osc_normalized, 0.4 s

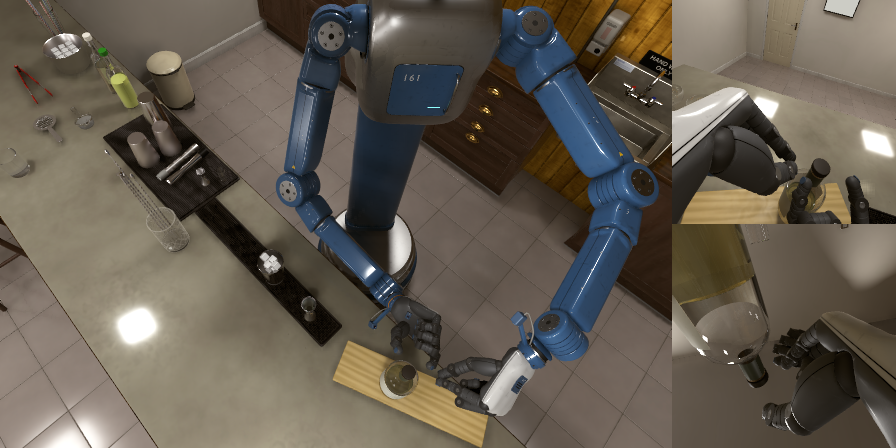R 831 -28 249, 66 -28 69, 42 91 -3, 39, tips 21 25 177, 21 108 179, 9 61 105, -14 57 94, -30 56 84. L 894 30 285, -18 -69 -70, -97 24 0, 0, tips 21 -53 176, 26 -71 178, 9 -62 97, -14 -58 86, -31 -57 78. Camera 1013 -256 1267, -48 2 -88, 0 100 3

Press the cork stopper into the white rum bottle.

[-0.382, 0.154, 0.184, 0.001, -0.004, -0.013, 0.43, 0.000, 0.000, 0.000, 0.000, 0.000, 0.000, 0.000, 0.000, 0.000, 0.000, 0.000, 0.000, 0.000, 0.000, 0.000, -0.064, -0.261, 0.056, 0.254, -0.074, -0.001, 1.00, 0.000, 0.000, 0.000, 0.000, 0.000, 0.000, 0.000, 0.000, 0.000, 0.000, 0.000, 0.000, 0.000, 0.000, 0.000]
